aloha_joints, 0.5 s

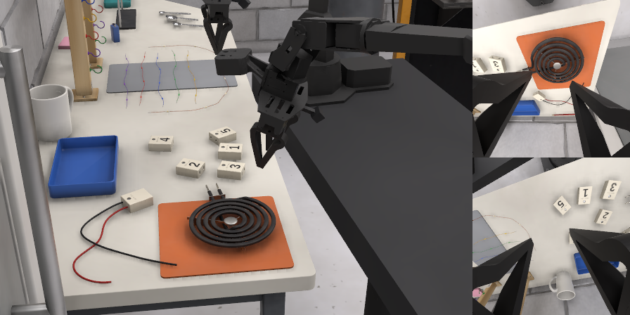R joints 37 -4 98 -2 85 45, 339 -269 190, 5 -1 -100, 14 99 -1, 50. L joints 57 12 88 -9 65 30, 337 90 142, 26 -14 -96, 51 86 1, 52. Camera 586 959 639, -20 -85 -49, -97 23 0
[1.003, 0.215, 1.535, -0.160, 1.133, 0.519, 0.79, 0.648, -0.070, 1.705, -0.038, 1.477, 0.786, 0.76]

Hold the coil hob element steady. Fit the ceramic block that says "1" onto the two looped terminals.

[0.762, 0.137, 1.967, 0.074, 0.443, -0.374, 0.79, 0.852, 0.156, 1.732, -0.076, 1.216, 1.185, 0.76]
